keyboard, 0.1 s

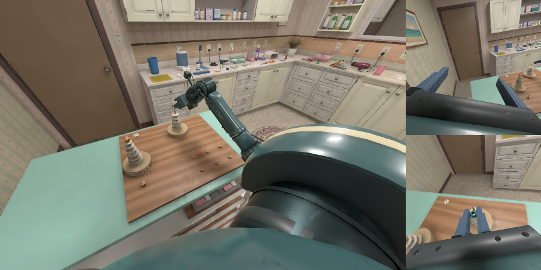R -118 307 590, -62 60 52, 64 0 77, 15. L -479 47 -111, -38 7 92, 87 38 33, 110. Base. Head -43 40. Camera 1362, 0 64 77, 100 0 0

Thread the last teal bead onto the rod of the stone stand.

R> a2 f1 w2 x2
